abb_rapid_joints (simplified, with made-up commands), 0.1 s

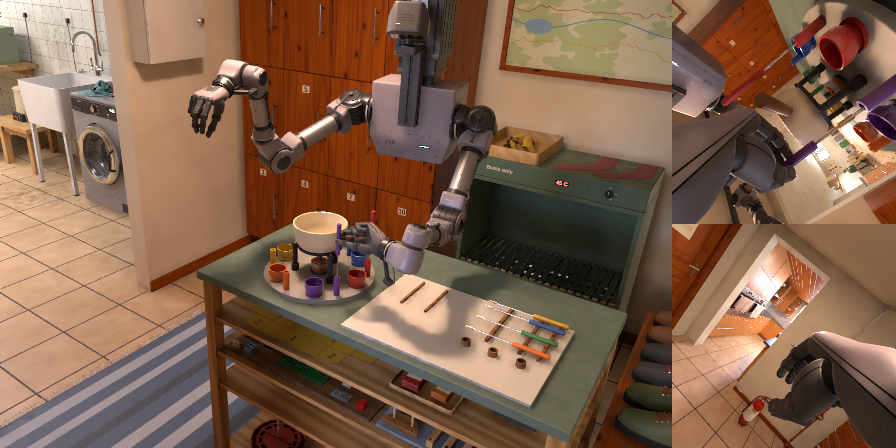R joints 60 26 100 28 -95 0, 644 -405 500, 46 -2 -89, 89 9 45, 30, tips 15 25 125, 22 69 125, 5 70 125, -11 40 66, -27 38 59. L joints 33 -4 76 94 -107 -159, 534 -32 208, 30 -95 1, 95 30 -1, 7, tips 15 -36 124, 21 -59 125, 5 -59 125, -12 -43 56, -28 -41 50. Torso joints 731. Base. Camera 1909 585 931, -83 -38 -41, -43 90 3
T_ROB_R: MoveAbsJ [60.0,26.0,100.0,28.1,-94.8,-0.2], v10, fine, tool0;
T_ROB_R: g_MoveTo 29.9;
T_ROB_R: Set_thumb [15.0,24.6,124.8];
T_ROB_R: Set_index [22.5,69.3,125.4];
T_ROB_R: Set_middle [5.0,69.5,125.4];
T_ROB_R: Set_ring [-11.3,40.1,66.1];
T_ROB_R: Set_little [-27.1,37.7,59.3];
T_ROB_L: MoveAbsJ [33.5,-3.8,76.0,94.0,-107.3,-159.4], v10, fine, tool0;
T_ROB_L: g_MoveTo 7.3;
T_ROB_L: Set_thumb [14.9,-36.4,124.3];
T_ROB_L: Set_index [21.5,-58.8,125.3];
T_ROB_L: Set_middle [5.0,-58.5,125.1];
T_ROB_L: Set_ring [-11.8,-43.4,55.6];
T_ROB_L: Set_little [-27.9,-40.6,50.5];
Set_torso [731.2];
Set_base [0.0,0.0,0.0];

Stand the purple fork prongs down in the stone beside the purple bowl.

T_ROB_R: Set_thumb [15.1,24.5,124.7];
T_ROB_R: Set_index [22.1,69.4,125.3];
T_ROB_R: Set_ring [-11.6,40.6,65.6];
T_ROB_R: Set_little [-27.1,37.6,59.0];
T_ROB_L: MoveAbsJ [33.9,-3.8,74.7,93.5,-107.4,-160.2], v60, fine, tool0;
T_ROB_L: g_MoveTo 0.0;
T_ROB_L: Set_thumb [17.2,-53.4,118.3];
T_ROB_L: Set_index [20.4,-50.5,122.3];
T_ROB_L: Set_middle [5.0,-50.7,121.4];
T_ROB_L: Set_ring [-11.6,-43.5,55.6];
T_ROB_L: Set_little [-27.6,-40.7,50.4];
